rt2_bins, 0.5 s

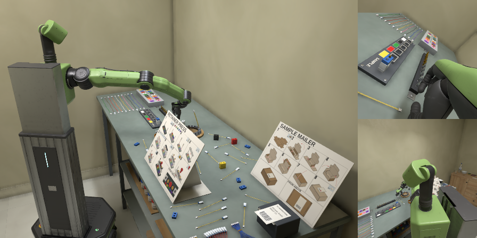R 336 -641 68, 9 6 -99, 86 50 11, 11, tips 18 28 106, 18 65 107, 7 43 74, -10 40 66. Base. Camera -1563 -916 913, 91 12 -41, 13 -99 -1

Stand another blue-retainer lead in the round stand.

0 123 142 91 119 134 123 225 128 128 128 128 128 128 128 128 128 128 128 128 128 128 128
